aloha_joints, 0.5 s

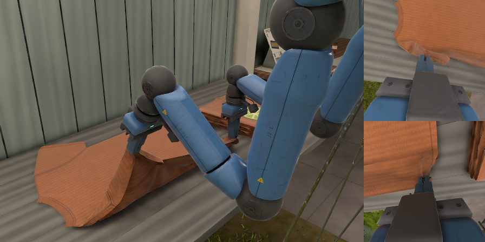R joints -5 8 103 0 -112 5, 472 -180 76, -1 0 -100, 1 -100 0, 4. L joints 14 0 136 6 -110 -10, 457 285 215, 46 0 -89, 1 -100 0, 3. Torso joints 706. Base. Camera -168 752 652, 63 -65 -42, -72 -70 0
[0.242, 0.007, 2.378, 0.112, -1.919, -0.174, 0.04, -0.088, 0.143, 1.805, 0.002, -1.960, 0.082, 0.04, 0.706, 0.000, 0.000, 0.000]

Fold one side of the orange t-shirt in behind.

[0.207, 0.090, 2.204, 0.085, -1.875, -0.160, 0.03, -0.080, 0.237, 1.657, 0.007, -1.971, 0.075, 0.06, 0.706, 0.000, 0.000, 0.000]
